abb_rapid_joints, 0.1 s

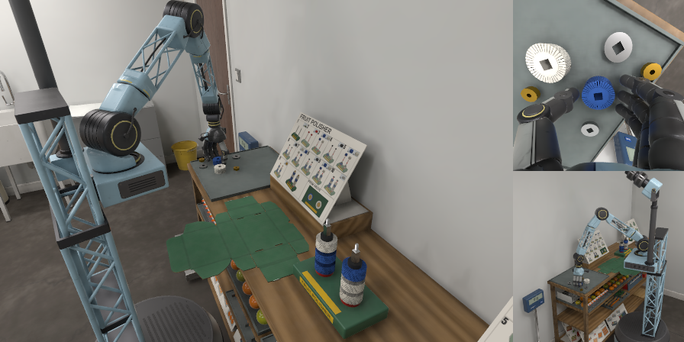R joints -24 48 13 107 -22 27 -47, 585 352 41, 0 -1 -100, -16 99 -1, 69, tips 0 -47 176, 30 44 178, 0 45 178, -30 45 178. Torso joints 631. Base. Camera -86 -1053 740, 48 75 -45, 83 -56 -5
MoveAbsJ [-23.7,48.4,13.1,107.2,-22.1,27.4,-47.0], vmax, fine, tool0;
g_MoveTo 68.5;
Set_thumb [0.0,-46.8,176.1];
Set_index [30.3,44.4,178.1];
Set_middle [0.0,45.0,178.4];
Set_ring [-30.3,45.1,178.1];
Set_torso [630.9];
Set_base [0.0,0.0,0.0];

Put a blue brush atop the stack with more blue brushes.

MoveAbsJ [-23.8,48.5,13.0,107.2,-22.2,27.0,-47.0], vmax, fine, tool0;
g_MoveTo 67.7;
Set_thumb [0.0,-46.0,176.1];
Set_index [30.3,43.6,178.1];
Set_middle [0.0,43.9,178.4];
Set_ring [-30.3,44.1,178.1];
Set_base [0.0,-0.1,0.0];
